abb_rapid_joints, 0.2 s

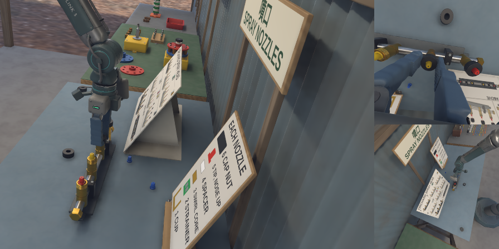R joints 21 63 82 1 35 -1, 622 -224 917, 0 1 -100, 36 93 1, 32. Torso joints 373. Base. Camera 580 -1077 1460, 29 83 -48, 96 -24 16
MoveAbsJ [21.0,62.7,81.8,1.1,35.2,-0.9], vmax, fine, tool0;
g_MoveTo 32.4;
Set_torso [373.0];
Set_base [0.0,0.0,0.0];

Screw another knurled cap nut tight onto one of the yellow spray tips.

MoveAbsJ [21.1,63.3,80.1,1.1,36.1,27.7], vmax, fine, tool0;
g_MoveTo 20.2;
